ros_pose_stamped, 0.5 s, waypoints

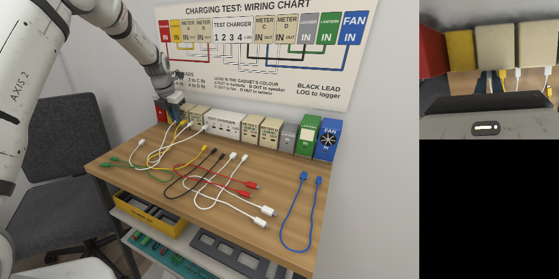R 677 -277 52, 19 -17 -97, -67 -74 0, 12. Base. Camera -108 -260 398, 85 -16 -50, -21 -98 -5
pose: {position: {x: 0.6772, y: -0.2773, z: 0.0518}, orientation: {x: 0.926, y: -0.357, z: 0.119, w: 0.046}}
gripper: {position: 0.0118}
base: {forward: 0.0000, left: 0.0000, turn_left: 0.000}

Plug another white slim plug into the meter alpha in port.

pose: {position: {x: 0.6767, y: -0.2766, z: 0.0514}, orientation: {x: 0.925, y: -0.357, z: 0.121, w: 0.047}}
gripper: {position: 0.0268}
base: {forward: 0.0000, left: -0.0001, turn_left: 0.000}
